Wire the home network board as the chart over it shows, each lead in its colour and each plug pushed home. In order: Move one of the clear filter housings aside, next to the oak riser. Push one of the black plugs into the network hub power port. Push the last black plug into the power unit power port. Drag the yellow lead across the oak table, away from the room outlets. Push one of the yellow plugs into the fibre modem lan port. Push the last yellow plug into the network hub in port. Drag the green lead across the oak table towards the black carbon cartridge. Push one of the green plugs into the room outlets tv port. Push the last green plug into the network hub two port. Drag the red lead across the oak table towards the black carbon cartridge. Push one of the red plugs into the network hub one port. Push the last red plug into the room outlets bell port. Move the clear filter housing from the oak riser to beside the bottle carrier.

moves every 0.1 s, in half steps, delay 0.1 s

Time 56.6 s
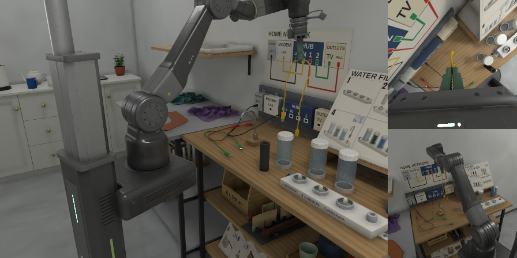C518 R606535572511599497479500402003e515481534

hold
hold
hold
hold
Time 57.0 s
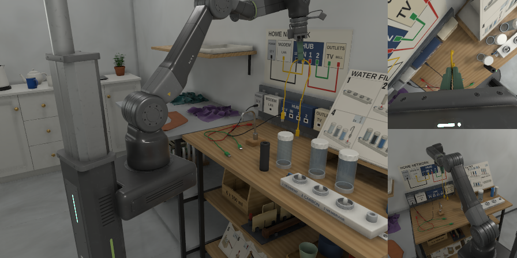C518 R606535572511599497479500402003e515481534

hold
hold
hold
R494496502501504497500
R491494505503508497500
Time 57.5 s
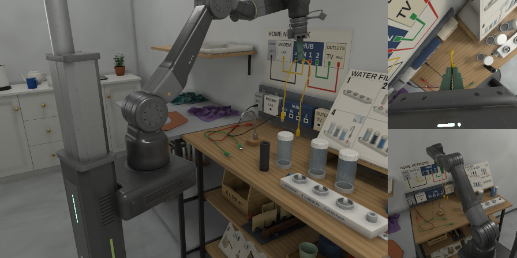C518 R605535572512599498478500402003e515481534

R487490511502514495500
R485488516504518492500
R479482523505524490500
R474478527506530487500
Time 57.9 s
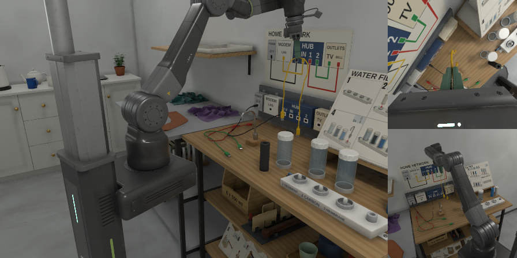C518 R603533575516599498467504406003e512479534

R471478536506534487500
R467478544507536485500
R462480553505538485500
R458478558505538485500
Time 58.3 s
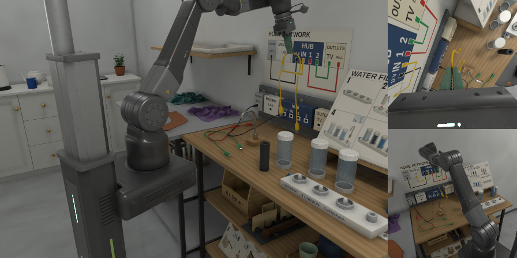C518 R597528584526596497444513418003e504475535

R459480567503536486500
R458484571503534486500
R459490573504532488500
R459496573504526492500
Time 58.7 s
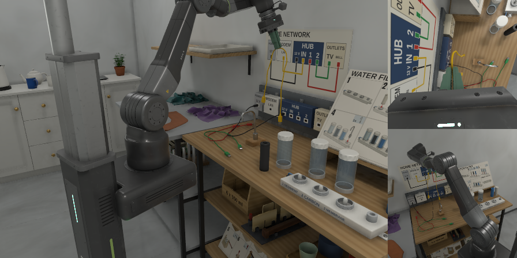C518 R588525599535593491426522437003e499475543

R464504569502520495500
R471512564502516495500
R474520555503512497500
R477528547501510497500
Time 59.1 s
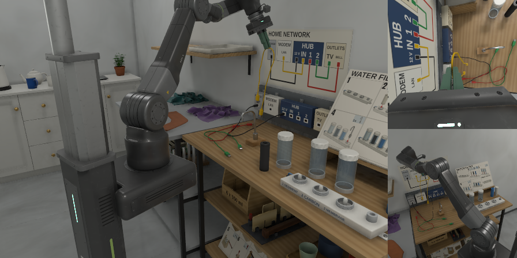C518 R580527615537592488418526449003e497482553

R482534537501508497500
R485542527502506499500
R489550515502504499500
R489558506
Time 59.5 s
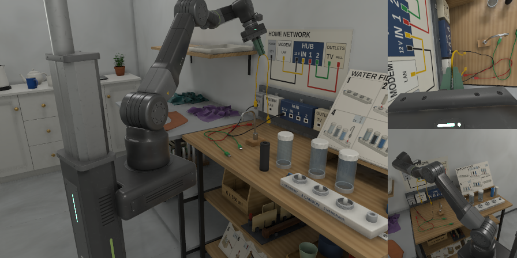C518 R576535622537592486416528454003e496486560

R487564499
R485566493
R480566486
R475566484
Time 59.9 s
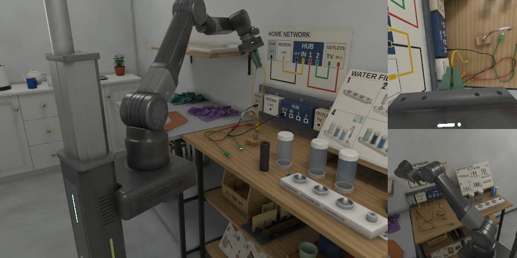C518 R574550622538592486416528454003e494486560

R466566483
R461566481
R456564478
R452564475
